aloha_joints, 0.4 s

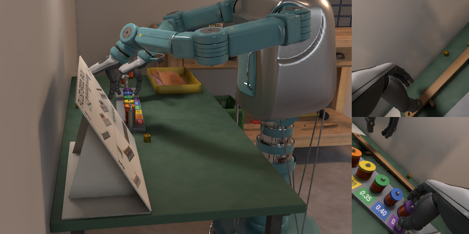R joints 83 36 -89 107 32 -75 80, 566 -125 46, 7 0 -100, 100 -1 7, 49, tips 15 15 124, 22 79 125, 4 79 125. L joints 92 25 -86 78 51 -64 55, 671 109 105, 3 0 -100, -99 10 -3, 48, tips 15 -16 125, 22 -78 125, 4 -78 126. Torso joints 232. Base. Camera 691 1512 535, -18 -92 -34, -98 18 3
[1.610, 0.428, -1.499, 1.359, 0.886, -1.115, 0.966, 0.50, 0.015, -0.016, 0.125, 0.022, -0.078, 0.125, 0.004, -0.078, 0.126, 1.441, 0.624, -1.559, 1.874, 0.557, -1.309, 1.403, 0.51, 0.015, 0.015, 0.124, 0.022, 0.079, 0.125, 0.004, 0.079, 0.125, 0.232, 0.000, 0.000, 0.000]

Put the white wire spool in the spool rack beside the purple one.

[1.613, 0.430, -1.498, 1.362, 0.888, -1.118, 0.966, 0.50, 0.015, -0.016, 0.125, 0.022, -0.078, 0.125, 0.004, -0.078, 0.126, 1.529, 0.647, -1.519, 1.932, 0.661, -1.375, 1.372, 0.52, 0.016, 0.015, 0.124, 0.022, 0.078, 0.125, 0.004, 0.080, 0.125, 0.231, 0.000, 0.000, 0.000]
